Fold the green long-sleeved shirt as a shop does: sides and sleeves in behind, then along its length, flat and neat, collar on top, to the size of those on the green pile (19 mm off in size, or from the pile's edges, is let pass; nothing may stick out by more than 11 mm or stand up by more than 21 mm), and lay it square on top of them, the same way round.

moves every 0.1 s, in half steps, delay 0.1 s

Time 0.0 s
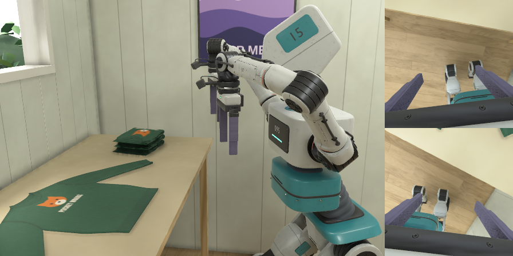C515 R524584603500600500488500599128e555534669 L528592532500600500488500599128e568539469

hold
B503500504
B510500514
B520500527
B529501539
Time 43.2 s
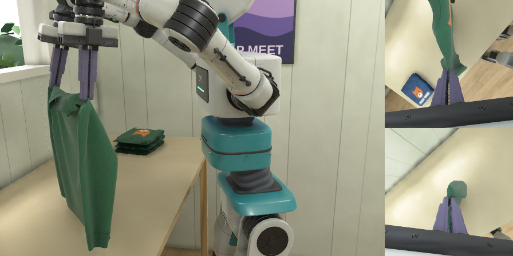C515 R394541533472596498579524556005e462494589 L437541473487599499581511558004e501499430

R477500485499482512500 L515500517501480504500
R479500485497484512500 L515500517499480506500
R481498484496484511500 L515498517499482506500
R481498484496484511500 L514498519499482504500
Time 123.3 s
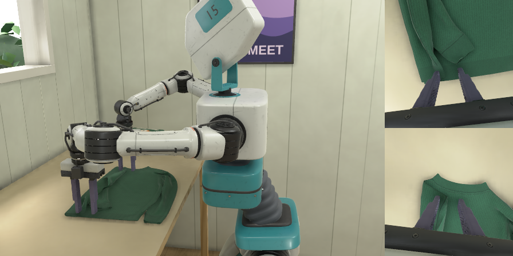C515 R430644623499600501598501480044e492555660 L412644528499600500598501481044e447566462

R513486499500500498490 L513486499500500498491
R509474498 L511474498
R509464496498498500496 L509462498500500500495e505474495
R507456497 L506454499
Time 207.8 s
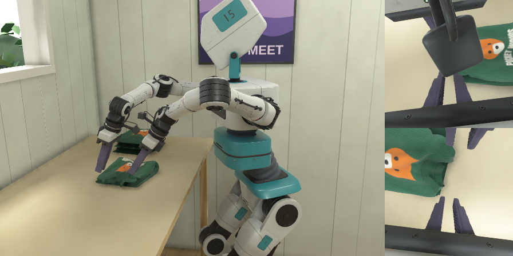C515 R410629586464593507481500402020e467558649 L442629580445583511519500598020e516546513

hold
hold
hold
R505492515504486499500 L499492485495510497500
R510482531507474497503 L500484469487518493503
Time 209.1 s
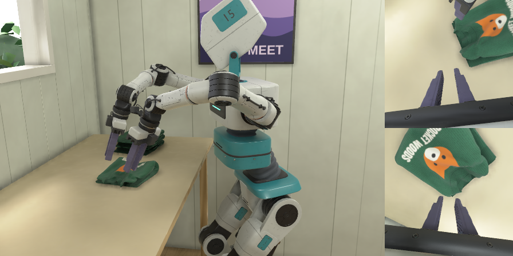C515 R416621600467594502526511404028e462548670 L442622566460591510551513585026e523542510

R519490527507472495500 L498490473486522491500
R519492527509470496503 L499492477486522491500e494494509
R519494525509468496500e502488529 L499494477487524493500e497494505
R519496525509468498500 L497494477489526496503
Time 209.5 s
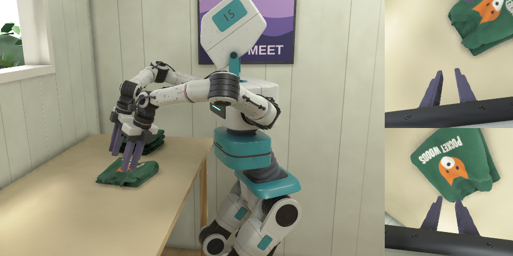C515 R420619606470595501547516413031e462546677 L442620560467594507566518573029e522541511

R524496523508468500500 L495494474489526496500
R527496524508466500503 L495494474489526496500
R527494524508466500500 L494494478488526497500
R530496523508468502500 L494494478488526497503
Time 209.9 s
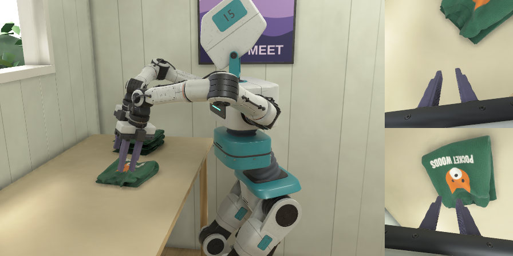C515 R425618612470595499568521429034e462543685 L441619555472596505580521556032e522542511

R530496521508468500500 L492494478489526496500
R533496519508466500503 L492494478489526496500
R533498517508466500500 L494496480488526497500
R534498515508468500500 L496496483488524497503e494494509
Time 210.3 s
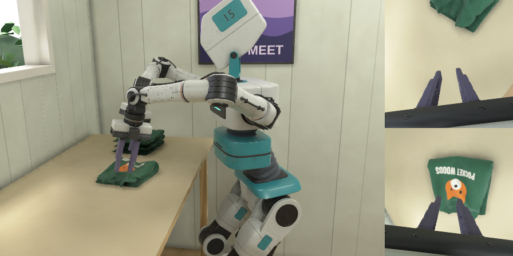C515 R432617617470595497583525451037e463542693 L439617550475597502590522537035e521543511

R532498513508468500500 L493496484489524496500
R533500509508466500500 L494496489489526496500
R530500504508466500500 L495500493489526496500
R529500500508468500504e503492503 L495500495488526497503
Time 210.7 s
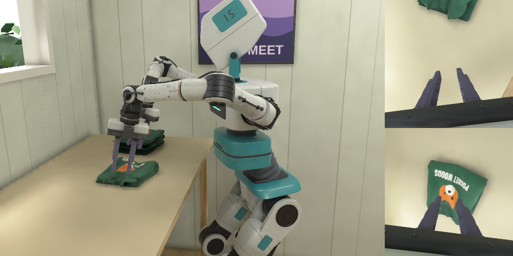C515 R439616619470595495592528472037e464542697 L438616547478597499596522519038e519543513

R528500496508468502500 L497500497491526496500
R528500492507468504505 L496500501491526494500
R529500488507468504500 L495500503491526496500
R530500486507468504507 L495500505491526496503
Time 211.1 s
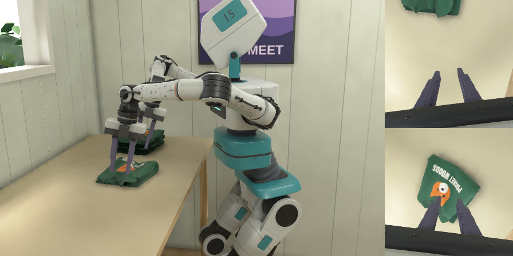C515 R446616619470595493595530501037e465540698 L437616546481598495598519494041e516543515

R528500484505466503500 L494500507491526494500
R529500482505466503500 L492500507491526494500
R529500480507468504500 L492500507491526496500e488494516
R529500478507468504503 L494500509491526496503
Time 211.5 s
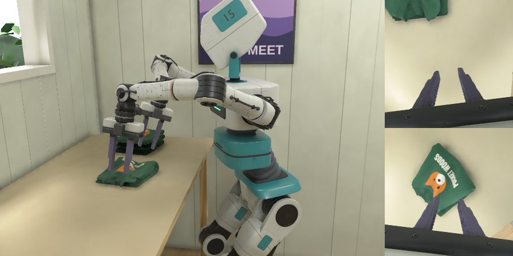C515 R452616615469595490591532527044e464540696 L436616547484598492595514473044e513543518

R527500477505468503500 L496498509491526494500
R525500477505468505500 L496500511491526494500
R525500477505468505500 L496500511493526494500
R523500476505468503503e502494482 L498500510493526494500
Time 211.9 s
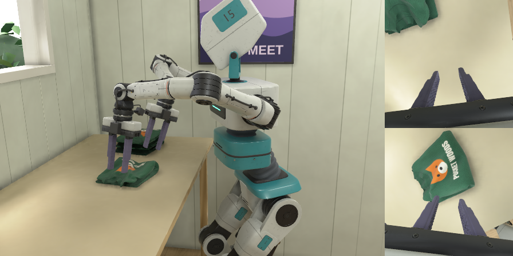C515 R458616610469594487579534551047e464539691 L435616550486598488588507453047e510543521

R519500478507468504500 L500500510491528496500
R517500477507468506500 L500500510491526496503
R515500477505470505500 L502500511493524494500
R513502478505472505500 L501502513495522495500
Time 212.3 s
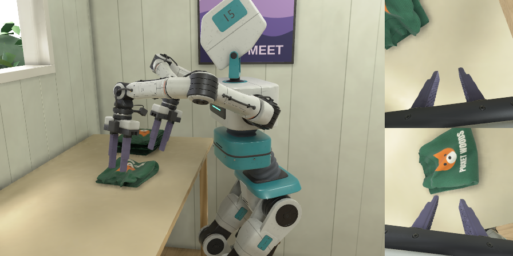C515 R463616605469594484563533570050e464538687 L434616552487598485577500436047e508543524

R511502478507474508500 L503502515495520497500e496494511
R511502476507474508500 L504502517495520497500e496492511
R512502474507474508500 L504502517495522497500e494496511
R510504472505474505500 L504504517495522495500
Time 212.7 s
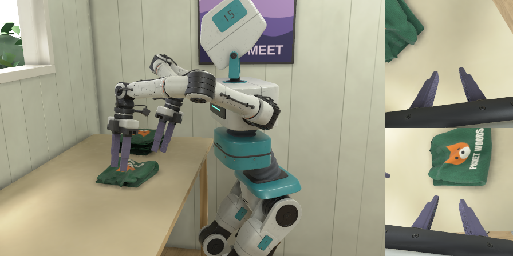C515 R466617600468593482545532584050e465538682 L435617555487598483565495424050e506542526

R508504471505474505500 L504504519495520495500
R508504471507474508503 L504504521495520497503
R508506471507472508500 L505506524495520497500
R506508471507472508500 L505506526495520495500
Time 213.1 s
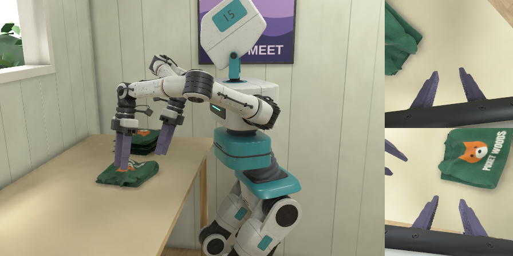C515 R468618593467592480525529592050e465539676 L436618559487597480551490415050e505542528

R505508468505474507500 L505506526495522495500
R503506468505474507500 L507506526495522497500
R503506468507474508500 L506506528495520497500
R501508465507474508500 L506506528495520495500
